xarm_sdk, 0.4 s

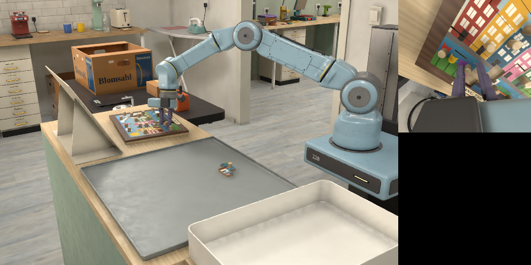R 501 -503 896, 15 14 -98, 67 -74 -1, 21. Base. Camera 1133 840 1417, -46 -81 -36, -86 50 -2
arm.set_servo_cartesian([500.5, -502.5, 895.8, -179.6, -12.0, 42.0])
arm.set_gripper_position(243)
base.move(0.0, 0.0, 0.0)

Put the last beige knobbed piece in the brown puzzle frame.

arm.set_servo_cartesian([500.0, -502.1, 908.8, -179.6, -12.0, 42.1])
